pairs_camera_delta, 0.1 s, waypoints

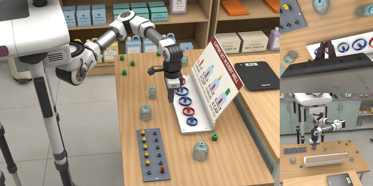R 131 23 1417, 2 80 60, -9 -60 79, 12. Base. Camera 991, -2 -79 -61

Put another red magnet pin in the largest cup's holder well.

position x=+30 y=-76 z=+98 rotation rx=+0.0 ry=+0.1 rz=-0.3 grip=-12 | base forward=+0 left=+0 turn_left=+0.0
